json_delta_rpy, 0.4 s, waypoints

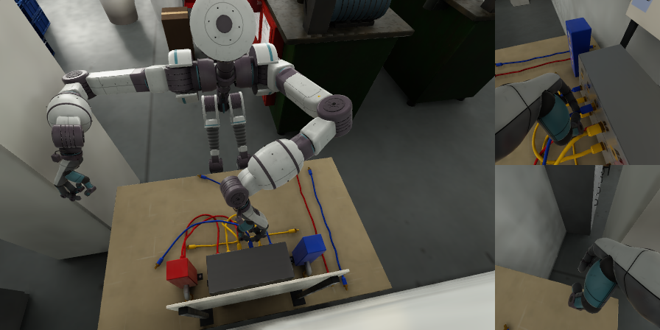R 549 -625 205, 50 35 -79, -1 -91 -41, 16, tips 24 33 133, 25 84 135, 9 54 93. L 810 -16 133, 38 -33 -86, -1 -94 35, 0, tips 24 -45 132, 28 -66 135, 9 -56 78. Base. Camera 1072 -98 1069, -54 13 -83, 19 98 3

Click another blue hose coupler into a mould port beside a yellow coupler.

{"right": {"position": {"x": 0.2, "y": -0.1, "z": -0.1}, "grip": 0.14, "thumb": {"thumb_x": -0.2, "thumb_y": -0.6, "thumb_z": -0.2}, "index": {"index_x": -0.1, "index_y": 0.8, "index_z": -0.7}, "middle": {"middle_x": 0.0, "middle_y": 0.0, "middle_z": 0.1}}, "left": {"position": {"x": 0.1, "y": -1.2, "z": -1.9}, "rotation": {"roll": 0.1, "pitch": 0.5, "yaw": -0.1}, "thumb": {"thumb_x": 2.0, "thumb_y": -12.0, "thumb_z": -6.0}, "index": {"index_x": 1.9, "index_y": 11.0, "index_z": -7.0}, "middle": {"middle_x": 0.0, "middle_y": 1.0, "middle_z": 3.0}}, "base": {"forward": -0.3, "left": 0.1, "turn_left": 0.0}}
